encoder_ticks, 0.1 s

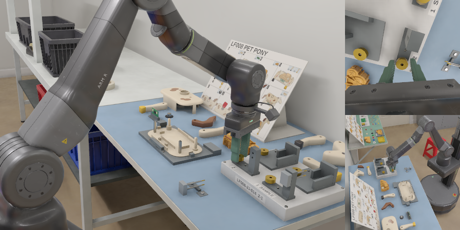R joints 12 45 75 0 60 -100, 594 -178 63, 0 0 -100, -100 3 0, 34. Torso joints 368. Base. Camera -289 -642 545, 73 58 -36, 63 -77 3
2182,2559,2897,2048,2733,909,34,368,0,0,2048

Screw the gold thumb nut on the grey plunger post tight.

2182,2560,2894,2049,2736,587,34,368,0,0,2048
